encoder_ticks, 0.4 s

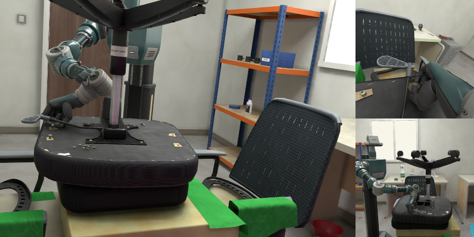R joints 63 -5 -85 63 22 -110 153, 606 66 818, 42 -2 -91, 12 -99 8, 0, tips 17 35 106, 18 57 108, 6 44 70, -9 40 62, -21 39 56. Torso joints 672. Camera 1526 889 1144, -91 -37 -21, -40 91 11
2766,1993,1082,2769,2300,791,3789,0,17,35,106,18,57,108,6,44,70,-9,40,62,-21,39,56,672

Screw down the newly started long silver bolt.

2766,1993,1082,2769,2300,791,3789,4,17,33,105,19,61,108,6,44,69,-10,41,62,-22,41,56,672
